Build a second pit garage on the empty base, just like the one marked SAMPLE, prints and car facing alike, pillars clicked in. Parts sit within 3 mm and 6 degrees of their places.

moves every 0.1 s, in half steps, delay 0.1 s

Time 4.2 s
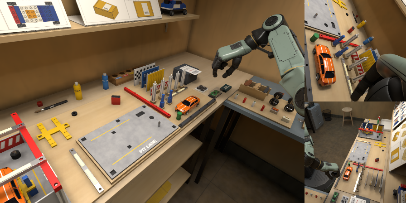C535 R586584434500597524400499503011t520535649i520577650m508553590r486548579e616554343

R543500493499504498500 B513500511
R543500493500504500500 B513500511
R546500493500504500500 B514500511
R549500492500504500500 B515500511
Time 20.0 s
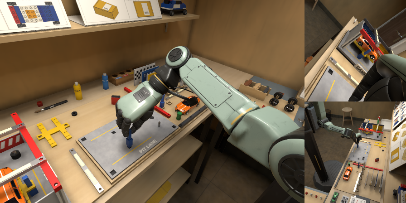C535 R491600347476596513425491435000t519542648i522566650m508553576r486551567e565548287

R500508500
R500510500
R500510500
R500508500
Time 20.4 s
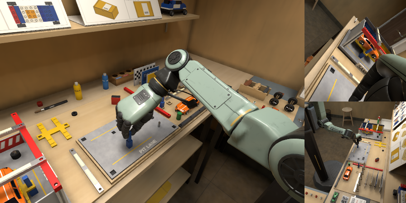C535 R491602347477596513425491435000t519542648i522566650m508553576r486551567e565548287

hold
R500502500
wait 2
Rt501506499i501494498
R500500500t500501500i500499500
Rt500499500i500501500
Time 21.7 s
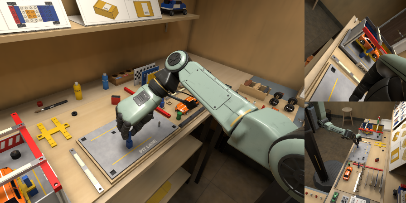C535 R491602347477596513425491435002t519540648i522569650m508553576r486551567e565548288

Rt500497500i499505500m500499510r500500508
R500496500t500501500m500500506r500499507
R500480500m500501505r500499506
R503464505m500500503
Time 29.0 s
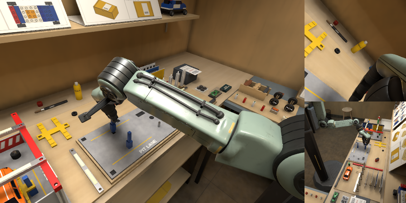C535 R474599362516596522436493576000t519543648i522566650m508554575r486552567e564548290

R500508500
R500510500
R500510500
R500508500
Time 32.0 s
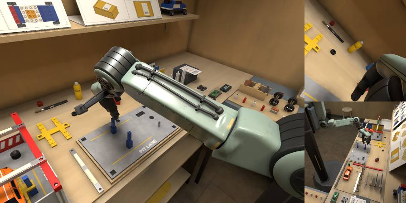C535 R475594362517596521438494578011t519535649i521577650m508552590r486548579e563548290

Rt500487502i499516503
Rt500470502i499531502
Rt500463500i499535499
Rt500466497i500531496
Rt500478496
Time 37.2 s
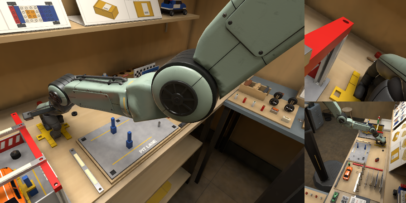C535 R418622360492599491427500568008t522536629i524573631m508553588r486548579e520535312

R500486500m500500496r500500497
Ri501495498m500500496r500500497
Rm500500496r500500497
Rm500500496r500501497
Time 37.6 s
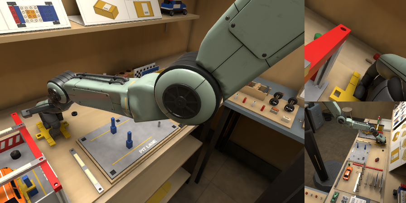C535 R418620360492599491427500568008t523536629i524573631m508553583r486549574e521536311

R500496500
R504480500500496500500t499504499m500501497r500501497
R511462499500492500500
R524450499500484500500
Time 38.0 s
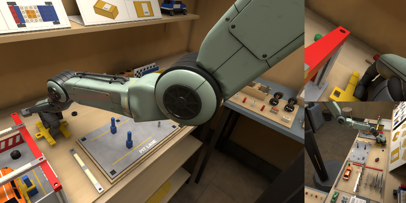C535 R418619360492599491426500568008t523536629i524573631m508553579r486550571e522536311

R540446496502474499500t501505498i501494498m500500499r500501498
R548454494502466499500t501506497i501494497m500500499
R551464495502464499500t501507497i501493497r500502499
R551472495501464497500t501508496i501492496m500500499r500501499
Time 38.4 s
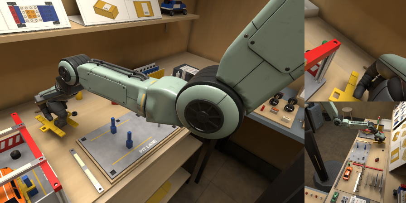C535 R426607359494599491415499553008t522536629i524573631m508554577r486551568e532541309

R551478495501464497500t501509496i501491496
R551484495501464497500i501491495
R553484494500462500500
R553486494500462500500
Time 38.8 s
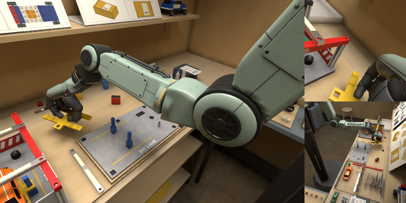C535 R438602358497600492404499528008t522536629i524573631m508554576r486552567e539543308

R551486495502464499500
R550486494501464497500
R551486495501464497500
R553488494502464499500
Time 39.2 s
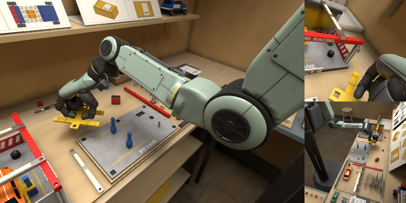C535 R449599357499600493400499500008t522536629i524573631m508554576r486552567e544544308

R553486494500464500500
R553486494499464498500
R551486495501464497500
R553488494502464499500
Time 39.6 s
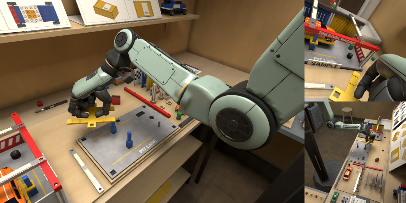C535 R459596356500600495403498476008t522536629i524573631m508554576r486552567e547544309

R553488494500464500500
R553490494499464498500
R551492495498462496500
R549498496496464495500
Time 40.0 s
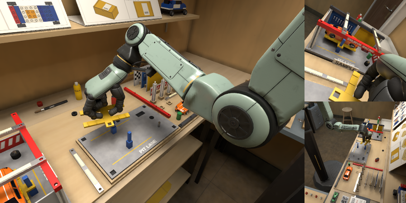C535 R472593354500600497415499448008t522536629i524573631m508554576r486552567e548545310

R547506497492466493500
R537518498489474487500
R522526500489482486500
R510530502492490488500
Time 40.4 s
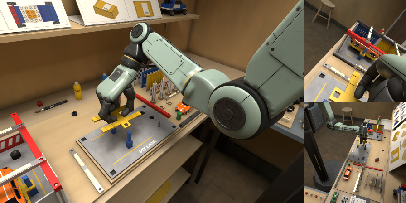C535 R483594353506600493430499429008t522536629i524573631m508554576r486552567e547543314

R503526501
R502516499t500508496i501492496
Rt500507496i501493497
Rt500506497i501494497
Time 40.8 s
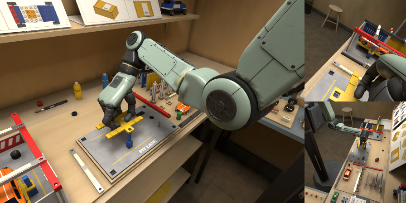C535 R484599353512599489433500426008t522536629i524573631m508554576r486552567e545542316

Rt500504498i501496498
hold
R497500499499502498500r500500501
R499498498498504496500
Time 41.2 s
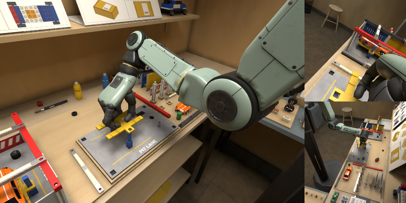C535 R484599353512599490433500426008t522536629i524573631m508554576r486552567e545542316

R499498498499504494500
R499500498500504496500
hold
R499500498
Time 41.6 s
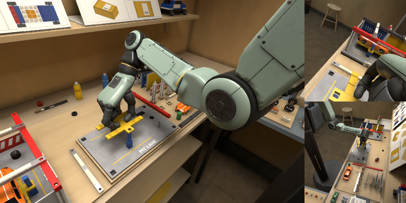C535 R484599353515598489431502428008t522536629i524573631m508554576r486552568e544542316

hold
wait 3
R502500499500502500500
R503502501
R500504500
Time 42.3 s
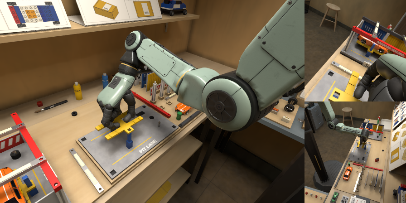C535 R484599353515598489430502428008t522536629i524573631m508554576r486552568e545542316

R500508500
R500510500
R500510500
R500510500
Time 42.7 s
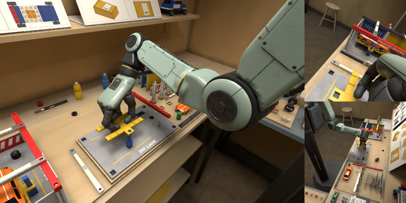C535 R484601353514598488430502428008t522536629i524573631m508554576r486552568e545542316

R500510500
R500510500503500501500
R500510500504500505500
R501510497505500506500
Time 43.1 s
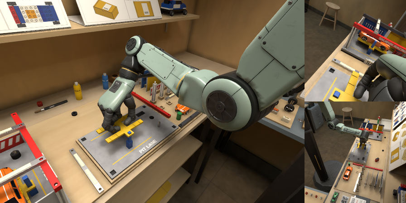C535 R484603353514598489430502428008t522536629i524573631m508554576r486552568e545542316

R503510496507500505500
R502510499508500507500
R500510500506500508500
R502510499505500506500
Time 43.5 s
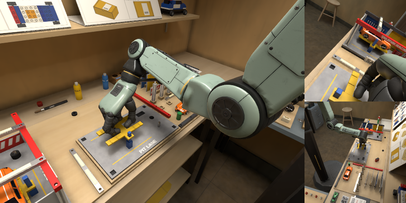C535 R484606353509599494430502429008t522536629i524573631m508554576r486552568e547544313

R502510499507500505500
R500510500
R500512500504500503500
R500512500
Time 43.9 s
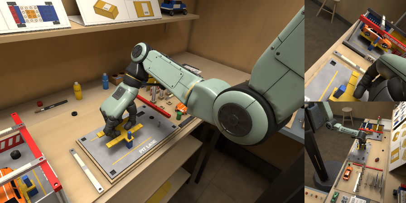C535 R484608353506600498430502429008t522536629i524573631m508554576r486552568e549544310

R502510499
R500508500
R500506500
hold
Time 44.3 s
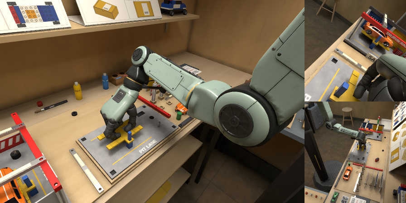C535 R484610353505600499430502429008t522536629i524573631m508554576r486552568e549545310

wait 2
Rt500502499i500498499
R500500500t500500501i500499500
Rt500499500i500501500
hold
Rt500498500i500502500
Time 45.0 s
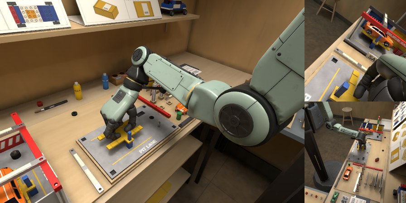C535 R484610353505600499430502429009t522535630i524573631m508554576r486552568e549545310

Rt500498500i500502500
Rt500495500i499505500m500500501
Rt500494500i499509500m500499506r500498505
Rt500496500i499507500m500500507r500499506
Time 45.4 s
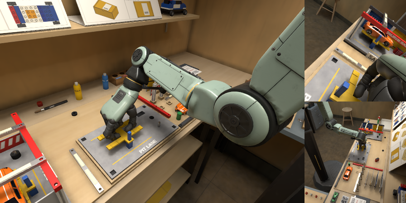C535 R484611353505600499430502429013t522533629i524576631m508554576r486552568e549545310

Rt500499500m500500507r500499506
R500490500t500502499i500500499m500500507r500499506
R498470501m500499506r500498505
R483456506497506499500r500499504
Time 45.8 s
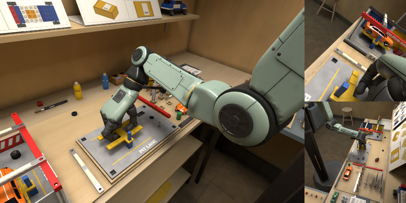C535 R484610353505600499430502429019t522529629i523583631m508553585r486550576e549545310

R455450517495514498500
R428454526495524498500m500500501r500500501
R410468535494530496500
R403484538494532496500
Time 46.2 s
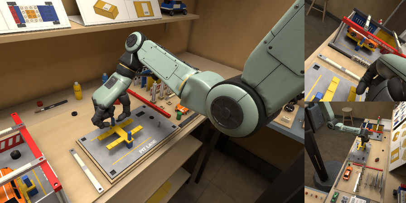C535 R475600356505600496423502436017t522531628i523582630m508552589r486549579e545543314

R400496537493534499500
R407510534494532501500
R422530531496528500500
R444542522498522501500
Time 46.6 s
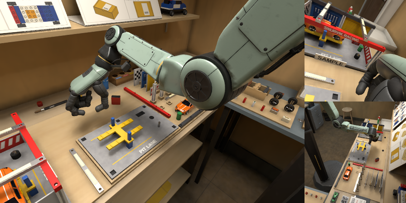C535 R454599364507599488410501457017t522531628i523582630m508552590r486549580e533536325

R470544512499512503500
R490534503
R498516501
hold
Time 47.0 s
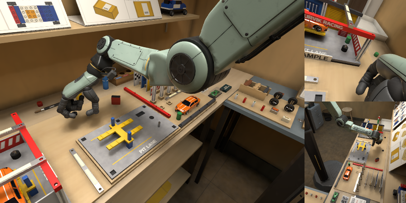C535 R446607367506599485406500466017t522531628i523582630m508552590r486549580e527532329

hold
hold
hold
hold
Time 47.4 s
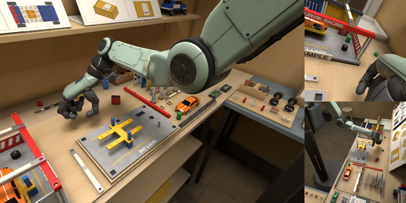C535 R445608367505599486406500466017t522531628i523582630m508552590r486549580e527532329

Re503510496
hold
R500498500e505520496
Re505524496
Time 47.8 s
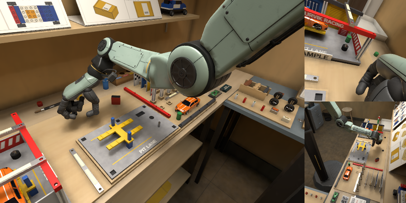C535 R445607367505599486406500466017t522531628i523582630m508552590r486549580e527534329

Re505528496
Re503528496
Re503532496
Re503534496
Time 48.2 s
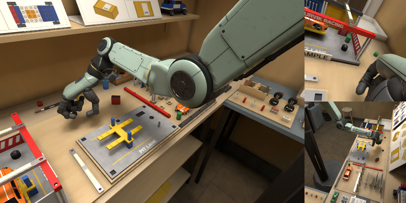C535 R446607367505599486406500466017t522531628i523582630m508552590r486549580e528540328

Re503536496
Re501538497
Re502540499
R500498500e500540500
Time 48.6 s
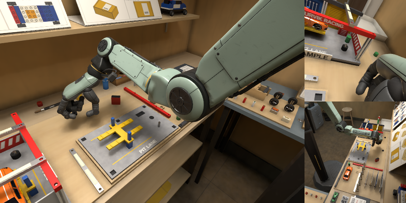C535 R446607367505599486406500466017t522531628i523582630m508552590r486549580e529548327

Re498540501
Re498540501
Re497540504
Re497540504
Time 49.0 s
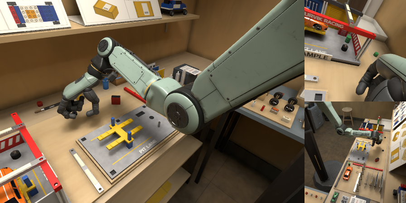C535 R446607367505599486406500466017t522531628i523582630m508552590r486549580e529557327

Re495538504
Re495536504
Re495536504
Re494536505
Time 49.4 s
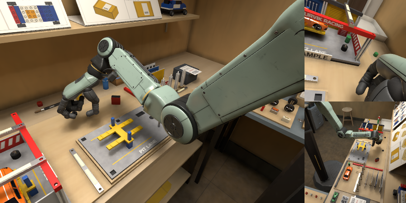C535 R446607367505599486406500466017t522531628i523582630m508552590r486549580e528566328

Re494536505
Re494536505
Re493534508
Re493532508
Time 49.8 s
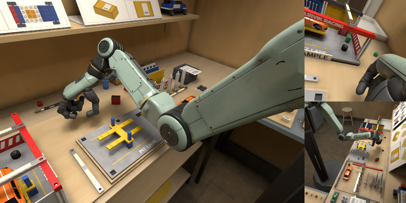C535 R446607367505599487406500466017t522531628i523582630m508552590r486549580e527574330

R499502498e494528505
Re494524505
Re495520504
Re495516504
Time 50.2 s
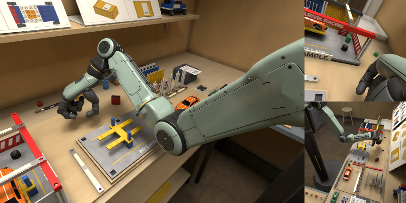C535 R446607367505599486406500466017t522531628i523582630m508552590r486549580e525580331

Re497512504
R500502500
Re498508501
hold
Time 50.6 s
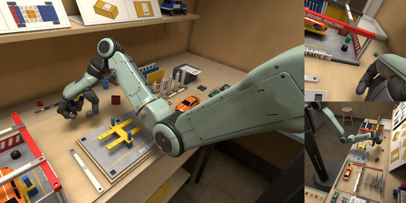C535 R445607367505599486406500466017t522531628i523582630m508552590r486549580e525583332

hold
hold
hold
R481506502
R459512507
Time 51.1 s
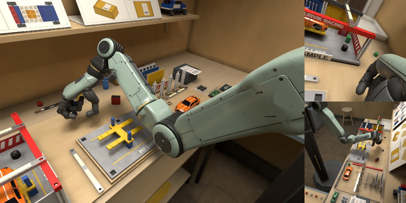C535 R445607367505599486406500466017t522531628i523582630m508552590r486549580e524584332

R437518508
R423522511
R417522511503502501500
R416520510
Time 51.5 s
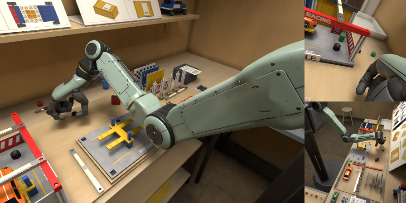C535 R433611369506599485406500466017t522531628i523582630m508552590r486549580e517578335

R418518500
R419516493
R424514481
R432510469
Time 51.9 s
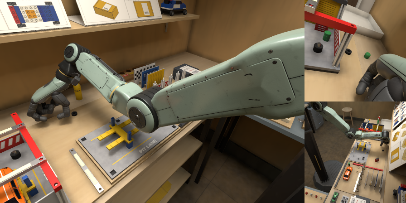C535 R415616369506599486406501466017t522531628i523582630m508552590r486549580e505568338

R440506458
R445502451
R449500449
R449502449
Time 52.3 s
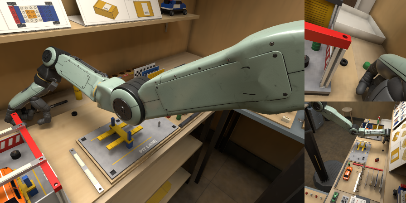C535 R402617362506599486406501467017t522531628i523582630m508552590r486549580e496561335

R450500451
R452502450
R457500452501500502500
R464500453
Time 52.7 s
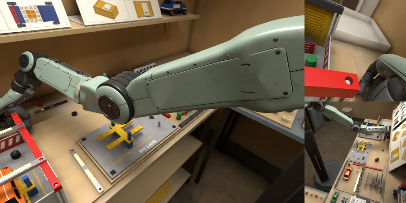C535 R390618349505599487406501467017t522531628i523582630m508552590r486549580e489556331

R474498459
R485498469
R494498483
hold
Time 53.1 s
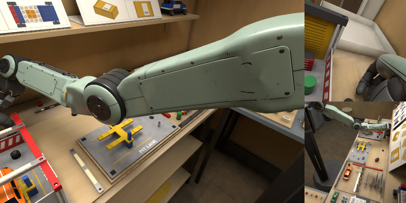C535 R384617341505599487406500467017t522531628i523582630m508552590r486549580e486554327

hold
hold
R500510500
R500520500t500501500i500499500
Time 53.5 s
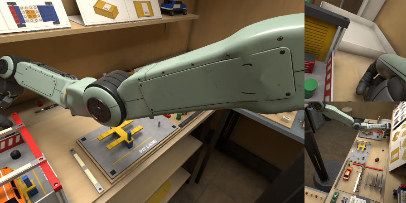C535 R384617340505599487406500467017t522531628i523582630m508552590r486549580e486555326

R500522500t500504500i500496500
R500518500
R500510500t500504500i500496500
Ri500496500
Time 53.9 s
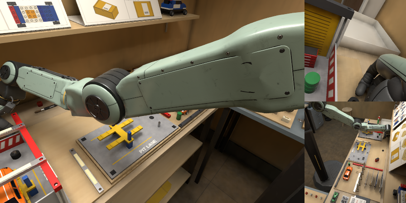C535 R384622340505599487406500467012t522534628i523579630m508552590r486549580e485554326

Ri500496500
Rt500502500i500496500
Rt500502500i500496500
Rt500503500i500496500
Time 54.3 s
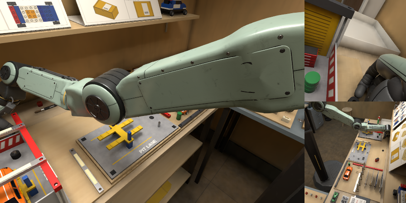C535 R384622340505599487406500467007t522537628i524574630m508552590r486549580e485554326

Rt500503500i500495500
Rt500499500i500499500
Rt500502498i500498498m500500498r500500499
R502500499i501497498m500500496r500500497
R502492499t501504499i501496499r500500496
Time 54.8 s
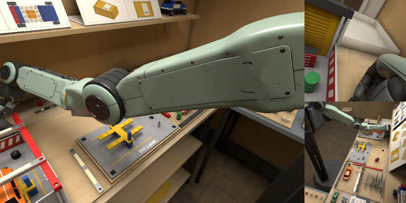C535 R384622340505599487406500467006t522537628i524572630m508552588r486549579e485554326

R500484500i501496499m500500496
R500488500t501505499i501495498m500500496r500500497
Rt500503499i500497499m500500496r500500497
Rm500500496r500500497
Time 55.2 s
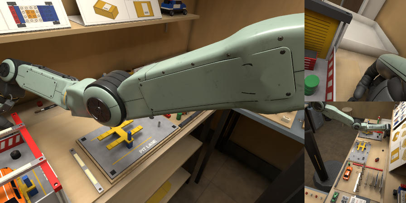C535 R384620340505599487406500467005t522538629i525571631m508552583r486549575e486555326

Rm500501497r500501497
R501498502
R506492517
R517486534
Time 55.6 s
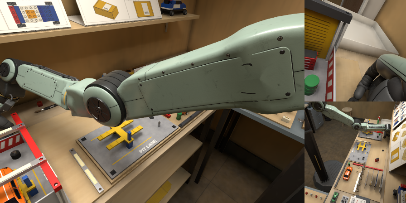C535 R384619340505599487406500467006t522537629i524572631m508553580r486550571e486555326

R532488549
R550494558
R557496563i501497498r500501500
R562498563t501504498i501496498m500500499r500501499
